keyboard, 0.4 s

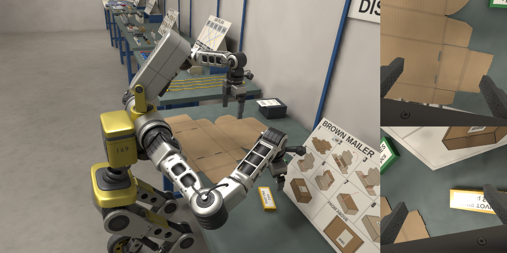R 301 630 802, 21 90 37, 21 33 -92, 110. L 182 514 1074, 0 100 0, 38 0 -93, 110. Base. Camera 724, 1 48 87, 100 -1 0

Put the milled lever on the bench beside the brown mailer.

R> d10 f5 w58 i2 q5 l5
